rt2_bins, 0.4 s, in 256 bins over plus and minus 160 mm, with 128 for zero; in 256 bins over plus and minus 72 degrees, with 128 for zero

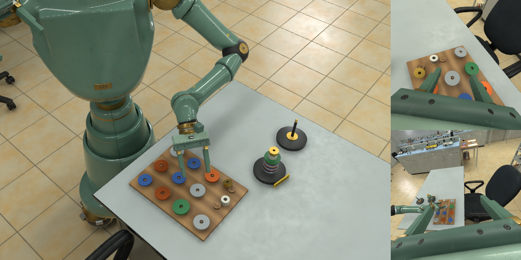R 411 -130 580, 59 65 -48, 75 -66 4, 110. L 490 257 100, 75 3 -66, 4 -100 0, 67. Base. Camera 1210 119 1106, -66 12 -74, 19 98 0

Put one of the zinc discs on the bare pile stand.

0 128 128 128 128 128 128 0 136 130 100 128 128 128 100 128 128 128
